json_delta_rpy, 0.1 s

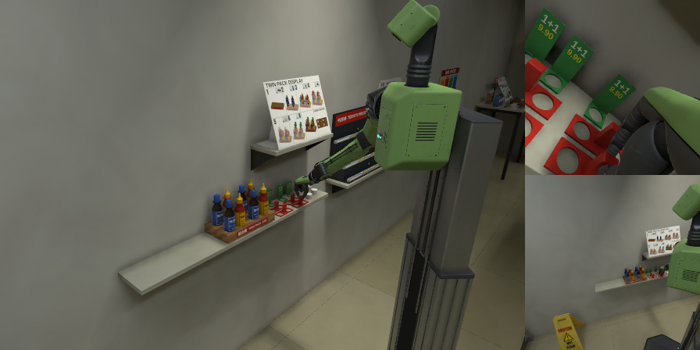R 248 -685 46, 1 -20 -98, 68 -72 15, 2, tips 15 34 124, 16 59 125, 6 44 72, -10 40 64. Base. Camera 559 1091 844, -6 -93 -36, -100 6 2

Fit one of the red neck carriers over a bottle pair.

{"arm": {"position": {"x": 1.7, "y": 1.7, "z": 6.6}, "grip": 0.00, "thumb": {"thumb_x": 0.1, "thumb_y": 1.6, "thumb_z": -0.6}, "middle": {"middle_x": 0.0, "middle_y": 0.2, "middle_z": -1.6}, "ring": {"ring_x": 0.0, "ring_y": 0.1, "ring_z": -1.7}}}
